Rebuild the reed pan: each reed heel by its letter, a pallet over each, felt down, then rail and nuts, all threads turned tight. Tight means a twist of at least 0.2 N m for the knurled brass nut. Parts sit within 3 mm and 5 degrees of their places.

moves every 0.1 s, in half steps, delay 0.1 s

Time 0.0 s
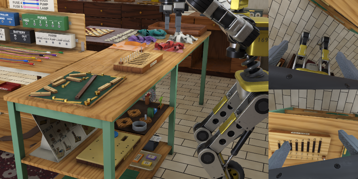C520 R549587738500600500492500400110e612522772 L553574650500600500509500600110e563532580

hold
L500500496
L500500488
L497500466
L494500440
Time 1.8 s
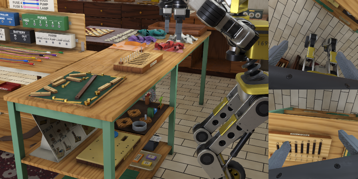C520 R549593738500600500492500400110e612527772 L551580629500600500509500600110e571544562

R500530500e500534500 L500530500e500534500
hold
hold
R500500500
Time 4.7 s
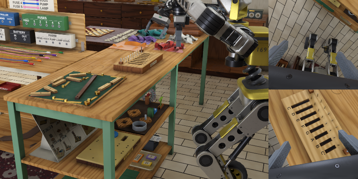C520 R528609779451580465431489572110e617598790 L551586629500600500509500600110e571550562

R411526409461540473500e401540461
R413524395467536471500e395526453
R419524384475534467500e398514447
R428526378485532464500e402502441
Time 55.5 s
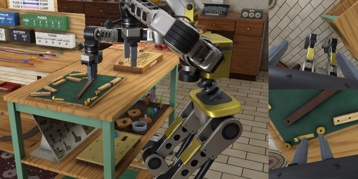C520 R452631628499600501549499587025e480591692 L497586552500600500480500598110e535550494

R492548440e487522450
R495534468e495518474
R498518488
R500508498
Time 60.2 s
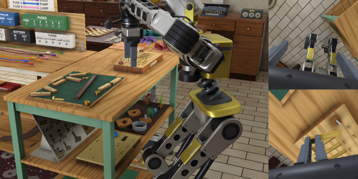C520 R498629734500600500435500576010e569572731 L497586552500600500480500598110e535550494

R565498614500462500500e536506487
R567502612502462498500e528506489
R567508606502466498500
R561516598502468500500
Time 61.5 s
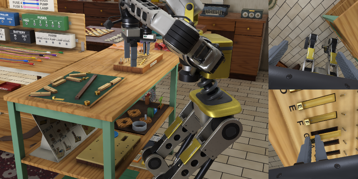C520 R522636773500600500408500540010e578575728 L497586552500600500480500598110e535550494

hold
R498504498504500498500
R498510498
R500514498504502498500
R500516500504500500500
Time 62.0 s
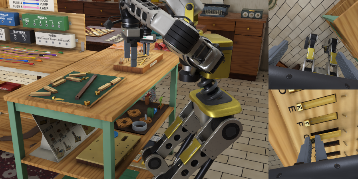C520 R522637773501600502409500540010e578575728 L497586552500600500480500598110e535550494

R500516500504500500500
R500512500e502508500
R500508500e502510500
R500506500
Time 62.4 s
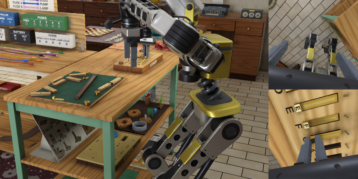C520 R522641773501600504409500541010e578576728 L497586552500600500480500598110e535550494

R500506500
R500506500
hold
R500504500
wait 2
R500504500500500498510
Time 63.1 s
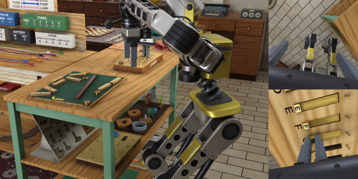C520 R522641773501600504409499541010e578576728 L497586552500600500480500598110e535550494

R500504500500500498509
R500502500500500500500
hold
hold
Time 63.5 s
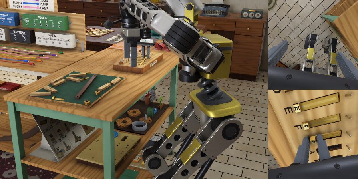C520 R522642773502600504409500541019e578576728 L497586552500600500480500598110e535550494

hold
R500490500
R496478496500502500500
R482456487498508500500
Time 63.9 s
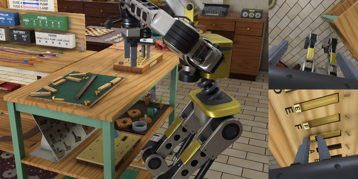C520 R522640773502600504409500541019e578576728 L497586552500600500480500598110e535550494

R461438475496518502500
R433448458494530502500e470492511
R408468443494540504500e454498517
R390486431494548504500e443502520
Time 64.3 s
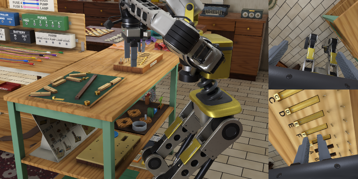C520 R511630766500600501417500556019e575573729 L497586552500600500480500598110e535550494

R382496425492552506503e435508520
R378500424492554508500e429514518
R378500424494556508505e424514514
R378500426496556508500e416516510
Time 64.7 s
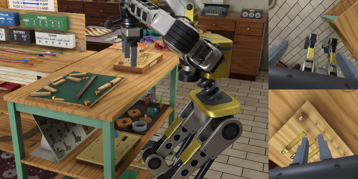C520 R483629748494600496448500586025e556575734 L497586552500600500480500598110e535550494

R378500426496554510500e412520507
R378502426496554510500
R378508428498556510500
R384522431498554510500
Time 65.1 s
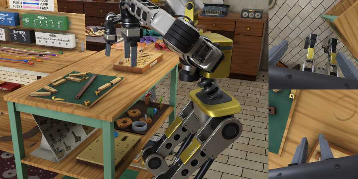C520 R456629732486599498486500599025e536580734 L497586552500600500480500598110e535550493

R392536437500548510503
R414544449500538508500
R441546464500528506500
R469534483500516504500
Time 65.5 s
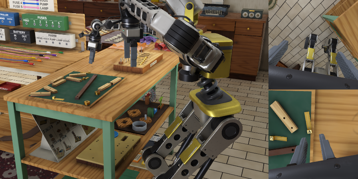C520 R438638721481598503515500599028e519584729 L497586552500600500480500598110e535550493

R488518494
R498508500
hold
hold
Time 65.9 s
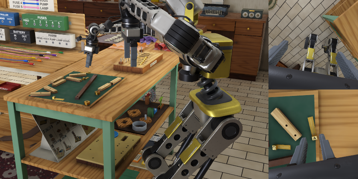C520 R436640720481598503518500598028e518585729 L497586552500600500480500598110e535550493

hold
R500502500
R500506500
R500518500500502500500
R500528500
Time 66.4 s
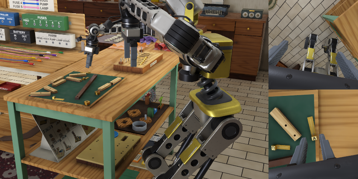C520 R436641720481598503518500598028e518585729 L497586552500600500480500598110e535550493

R500534500
R500532500
R500522500
R500512500
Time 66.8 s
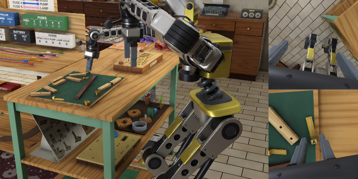C520 R436648720481598503519500598028e518586728 L497586552500600500480500598110e535550493

R500504500
hold
R500500500500500500472
hold
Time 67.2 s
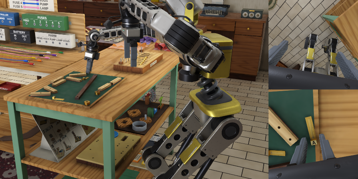C520 R436649720481598503519500598017e518586728 L497586552500600500480500598110e535550493

hold
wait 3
R500492500
R504478502
R514452512
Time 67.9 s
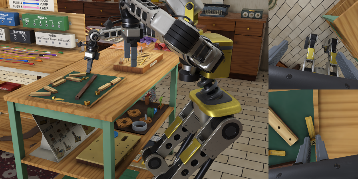C520 R436649720481598503519500598013e518586728 L497586552500600500480500598110e535550493

R531430523500502500500
R553420538500504500500
R576426554500506500500
R594450567500508500500
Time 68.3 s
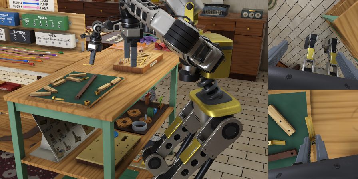C520 R443635725480598504520500598013e525582731 L497586552500600500480500598110e535550493

R606476577500508500500e604476515
R610494581500508498500e606484507
R610498579500508498500
R610500579500508500500
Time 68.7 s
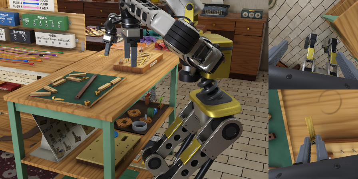C520 R467628743481598505526500596013e553576734 L497586552500600500480500598110e535550494

R610502579500508500500
R610500581500510500500e579490482
R610500581500510498500e569496480
R610500579500508498500e563500478
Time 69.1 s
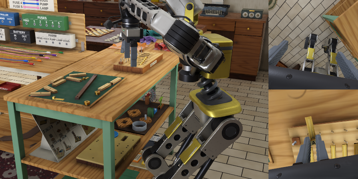C520 R491628760481598506533500595013e571574730 L497586552500600500480500598110e535550494

R608502579500508500500e555502478
R602508575500508500500e542506483
R592516567500508500500e530510487
R572524552e520512491
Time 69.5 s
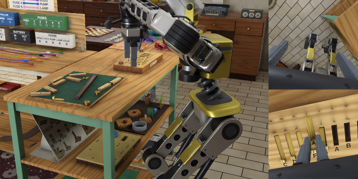C520 R511629774481598507537501593013e579574727 L497586552500600500480500598110e535550494

R549530535502504498500e512514496
R527524519e508508496
R510514508
hold
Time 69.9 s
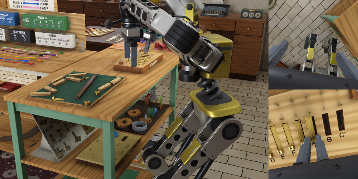C520 R523635783482598508540500591013e582577726 L497586552500600500480500598110e535550494

hold
R498500500
hold
hold
R500506500
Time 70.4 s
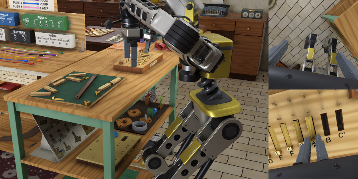C520 R523635783482598508540500591013e582577726 L497586552500600500480500598110e535550494

R500512500
R500518500
R500520500
R500518500
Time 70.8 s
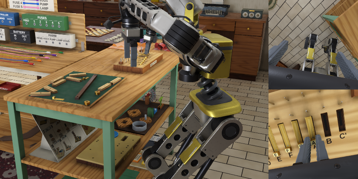C520 R523638783482598508540500591013e582578726 L497586552500600500480500598110e535550494

R500512500
R500508500
R500508500
R500508500
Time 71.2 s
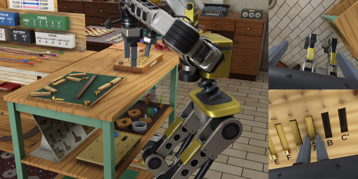C520 R523641783482598508540500592013e582579726 L497586552500600500480500598110e535550494

R500506500
hold
hold
R502502500500500500510
R502502500500500500509
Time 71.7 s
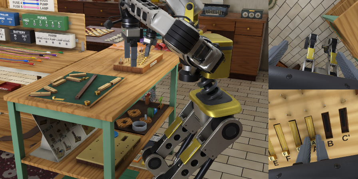C520 R523642783482598508540500592013e582579726 L497586552500600500480500598110e535550494

hold
hold
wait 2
R500494500
R498488498
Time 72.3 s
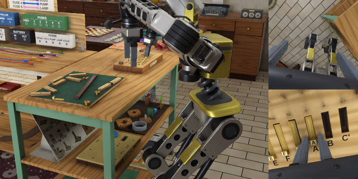C520 R523642783482598508540500592022e582579726 L497586552500600500480500598110e535550494

R496476488
R495470478500500500503
R493476468
R491488464e518500489
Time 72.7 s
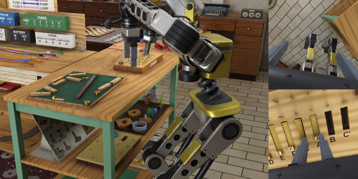C520 R522637778482598508540500591025e584576725 L497586552500600500480500598110e535550494

R491496472e514502492
R496500484
R498500492
hold
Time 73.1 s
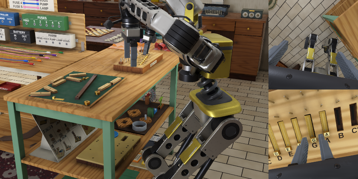C520 R521636774482598508540499591025e586576724 L497586552500600500480500598110e535550494

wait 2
R500502500
R500506500
R500514500
R500520500
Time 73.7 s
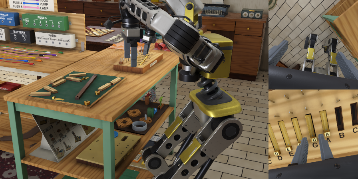C520 R521637774482598508540500591025e586576724 L497586552500600500480500598110e535550494

R500522500
R500520500
R500514500
R500508500
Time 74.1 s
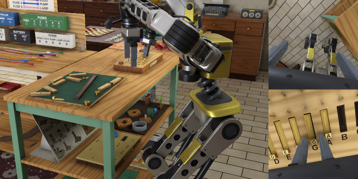C520 R521641774482598508540500592025e586578724 L497586552500600500480500598110e535550494

hold
hold
R500500500500500500491
hold
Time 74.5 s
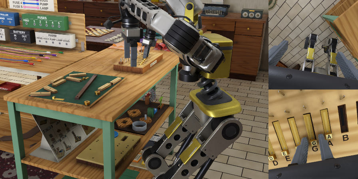C520 R521642774482598508540500591020e586578724 L497586552500600500480500598110e535550494

hold
hold
R500500500500500500506
hold
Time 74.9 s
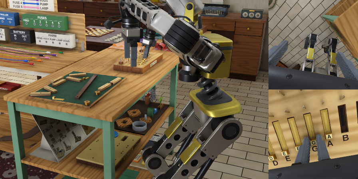C520 R521642774482598508540500592022e586578724 L497586552500600500480500598110e535550494

hold
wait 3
R500492500
R496478498500502500500
R486456486500508502500
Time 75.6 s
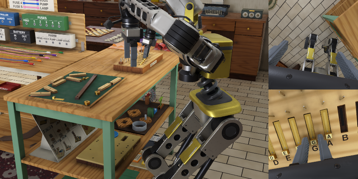C520 R521641774482598508540500591022e586577724 L497586552500600500480500598110e535550494

R471440473500514502500
R451446453500526502500e492480502
R430464436502536502500
R414484421502544504500
